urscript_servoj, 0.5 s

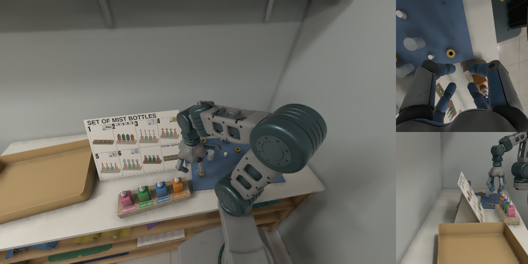R joints 5 -37 -18 139 0 58 -83, 411 101 136, 1 1 -100, -43 90 0, 46, tips 0 -33 157, 32 0 157, 0 32 157, -33 0 157. Torso joints 544. Base. Camera 21 148 719, 71 -13 -70, -18 -98 0
servoj([0.0898, -0.6461, -0.3125, 2.4319, -0.0041, 1.0138, -1.4534])
rq_move(182)
set_thumb([0.000, -0.033, 0.157])
set_index([0.032, 0.000, 0.157])
set_middle([0.000, 0.032, 0.157])
set_ring([-0.033, 0.000, 0.157])
set_torso([0.544])
set_base([0.000, 0.000, 0.0000])

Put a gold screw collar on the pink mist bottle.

servoj([0.2071, -0.6133, -0.1240, 2.4824, -0.0005, 0.7808, -1.6602])
rq_move(181)
set_index([0.033, 0.000, 0.157])
set_middle([0.000, 0.033, 0.157])
set_ring([-0.032, 0.000, 0.157])
set_base([0.000, 0.000, -0.0003])
